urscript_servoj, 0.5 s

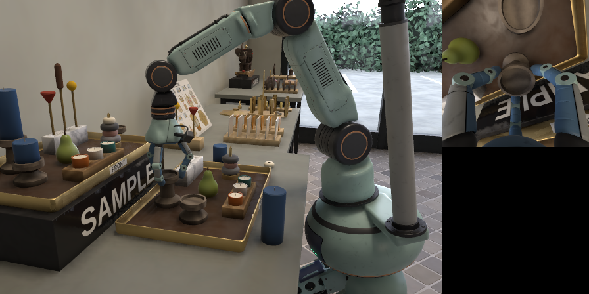R joints -8 11 98 0 61 -4, 455 71 91, -2 2 -100, 98 21 -2, 57, tips 0 -35 146, 33 18 147, -31 19 146. Torso joints 110. Base. Camera 391 941 428, -8 -95 -29, -100 8 1
servoj([-0.1472, 0.1861, 1.7037, -0.0046, 1.0566, -0.0649])
rq_move(152)
set_thumb([0.000, -0.035, 0.146])
set_index([0.033, 0.018, 0.147])
set_middle([-0.031, 0.019, 0.146])
set_torso([0.110])
set_base([0.000, 0.000, 0.0000])

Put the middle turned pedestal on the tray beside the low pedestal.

servoj([-0.1421, 0.1917, 1.7137, 0.0103, 1.0389, -0.0768])
rq_move(134)
set_thumb([0.000, -0.042, 0.146])
set_index([0.039, 0.022, 0.147])
set_middle([-0.036, 0.022, 0.147])
